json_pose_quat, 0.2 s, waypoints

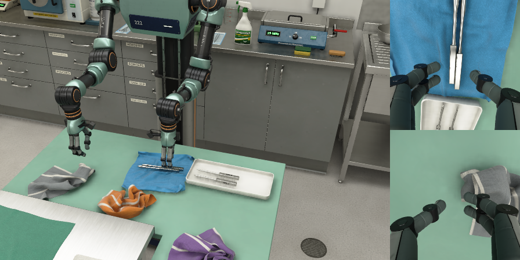R 595 -112 937, 0 12 -99, 100 1 0, 27, tips 0 -23 145, 12 21 147, -12 21 146. L 504 209 901, 0 0 -100, -99 -16 0, 45, tips 0 32 146, 12 -30 147, -12 -30 147. Base. Camera 1690 709 1884, -79 -27 -55, -32 95 1
{"right": {"position": [0.595, -0.112, 0.937], "rotation": [0.043, -0.704, -0.708, -0.045], "gripper": 0.027, "thumb": [0.000, -0.023, 0.145], "index": [0.012, 0.021, 0.147], "middle": [-0.012, 0.021, 0.146]}, "left": {"position": [0.504, 0.209, 0.901], "rotation": [0.002, -0.762, 0.647, -0.001], "gripper": 0.045, "thumb": [0.000, 0.032, 0.146], "index": [0.012, -0.030, 0.147], "middle": [-0.012, -0.030, 0.147]}, "base": [0.000, 0.000, 0.000]}

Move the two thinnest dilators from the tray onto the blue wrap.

{"right": {"index": [0.012, 0.022, 0.147], "middle": [-0.012, 0.022, 0.146]}, "left": {"position": [0.502, 0.235, 0.911], "rotation": [0.002, -0.757, 0.654, 0.000], "gripper": 0.059, "thumb": [0.000, 0.039, 0.146], "index": [0.012, -0.037, 0.147], "middle": [-0.012, -0.037, 0.147]}}
